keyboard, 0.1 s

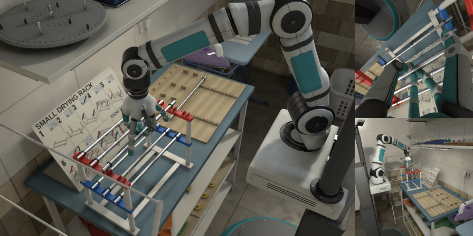R -113 767 796, 0 100 0, -83 1 55, 8, tips 0 -12 146, 89 -29 145, 7 10 146, -7 10 146, -89 -29 145. Base. Camera 1921, 0 67 75, 100 0 0

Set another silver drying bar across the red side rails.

> f2 w1 x8
